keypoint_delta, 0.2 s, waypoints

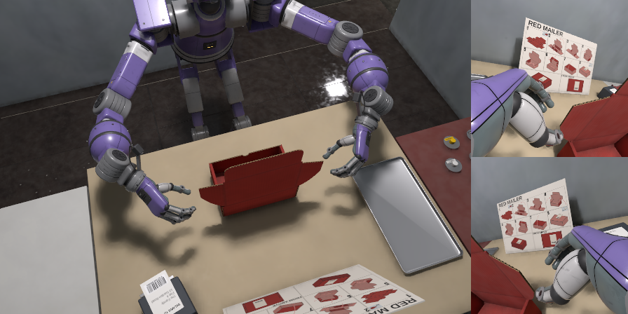R -147 912 410, 79 59 20, 27 -3 -96, 40, tips 15 19 124, 21 74 125, 4 74 126, -13 75 122. L 264 914 526, -77 59 -24, -28 2 96, 39, tips 15 -20 124, 21 -74 125, 4 -74 125, -12 -75 122. Base. Camera 1889, -2 86 52, 100 2 0

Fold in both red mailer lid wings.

R526500523508500489499502477t500500500i500501500m500500500r500500500 L474500493500500494499500504t500500500m500500500r500500500 B500500500
